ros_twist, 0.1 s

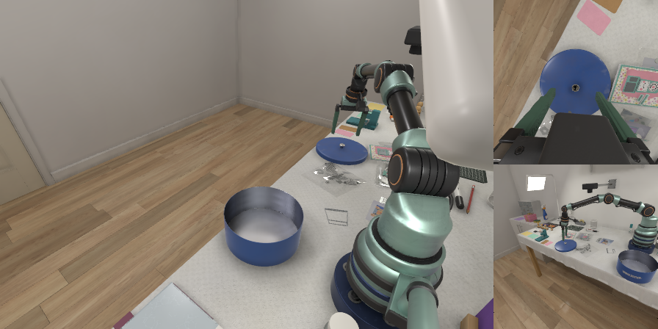R 277 -549 92, 6 -12 -99, -90 -44 0, 80. Camera 34 390 526, 51 -66 -55, -79 -61 0

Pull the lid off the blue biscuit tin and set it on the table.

twist: {linear: {x: 0.004, y: -0.004, z: 0.124}, angular: {x: 0.00, y: 0.00, z: 0.00}}
gripper: {position: 0.080}
